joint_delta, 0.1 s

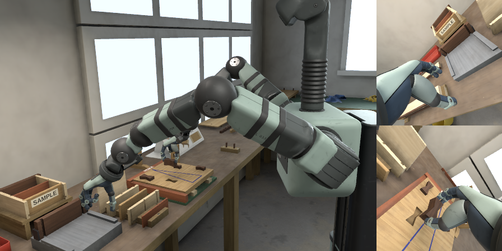R joints 142 38 10 109 34 13 -10, 525 -378 151, 0 0 -100, 90 -44 0, 44, tips 13 13 104, 21 69 105, 6 69 105, -9 36 46. L joints 127 7 25 78 20 -12 -19, 657 117 200, 1 0 -100, -98 18 -1, 62, tips 13 -2 104, 20 -76 105, 5 -76 105, -9 -34 55. Torso joints 798. Base. Camera 324 915 642, 9 -96 -25, -100 -8 -4

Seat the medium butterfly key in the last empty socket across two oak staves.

R499501500499499499499485t502531491i498482497m499484496r500500500 L499499500499501499500500t500500500i500500500m500500500r500500499 B500500500
